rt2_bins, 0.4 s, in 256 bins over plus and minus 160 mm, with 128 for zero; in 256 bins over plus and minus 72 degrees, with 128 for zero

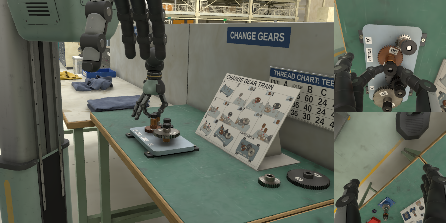R 375 -396 422, 0 0 -100, 0 100 0, 126, tips 0 -75 145, 23 74 147, 0 74 147, -23 74 147. L 107 453 107, -1 0 -100, 76 65 -1, 22, tips 0 21 144, 23 -79 145, 0 -19 146, -23 -80 145. Base. Camera 550 -764 450, -29 92 -25, 95 31 2

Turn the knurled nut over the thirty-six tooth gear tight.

0 128 128 128 128 128 128 0 128 128 128 128 128 128 128 128 128 128 128 128 127 128 128 128 127 38 241 128 128 128 128 129 128 128 127 129 128 128 128 128 128 128
